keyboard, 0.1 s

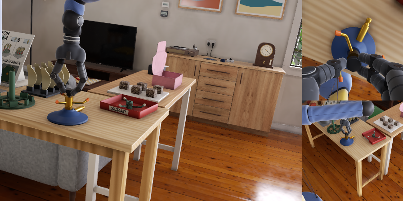R -285 308 1154, 0 100 0, 100 0 5, 21, tips 0 -22 176, 15 21 178, -15 21 178. Base. Camera 431, 3 26 96, 99 -12 0

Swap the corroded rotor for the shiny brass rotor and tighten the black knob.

> e10 x15
